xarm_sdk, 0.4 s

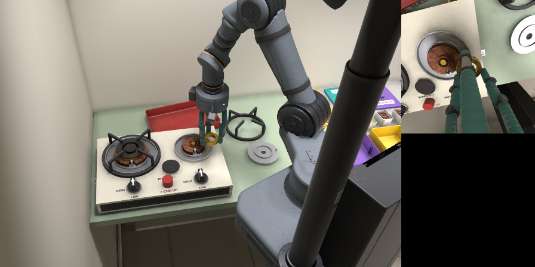R 481 19 122, 1 0 -100, 13 -99 0, 52. Base. Camera -287 565 987, 62 -41 -67, -54 -84 1
arm.set_servo_cartesian([480.9, 19.1, 121.7, 179.9, -0.6, 7.7])
arm.set_gripper_position(345)
base.move(0.0, 0.0, 0.0)

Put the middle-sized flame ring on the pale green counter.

arm.set_servo_cartesian([424.2, -49.4, 80.3, 179.9, 0.0, 7.7])
arm.set_gripper_position(287)
base.move(-0.1, -0.1, 0.0)
